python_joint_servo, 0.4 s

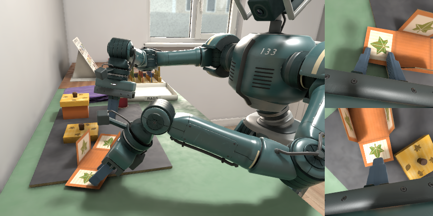R joints 84 27 -72 82 -103 90 -1, 568 -98 887, 22 14 -96, 80 -59 10, 0. L joints 60 21 -51 77 -127 66 3, 650 64 826, 52 -40 -75, -61 -79 1, 35. Torso joints 267. Base. Camera 754 536 1160, -47 -82 -34, -87 49 3
right.servo_j([1.458, 0.466, -1.258, 1.439, -1.804, 1.566, -0.017])
right.gripper.move(0.000)
left.servo_j([1.049, 0.365, -0.891, 1.338, -2.214, 1.146, 0.060])
left.gripper.move(0.035)
torso.move(0.267)
base.move(0.000, 0.000, 0.000)

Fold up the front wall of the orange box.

right.servo_j([1.501, 0.401, -1.391, 1.442, -1.900, 1.717, 0.058])
left.servo_j([1.047, 0.360, -0.899, 1.324, -2.216, 1.149, 0.056])
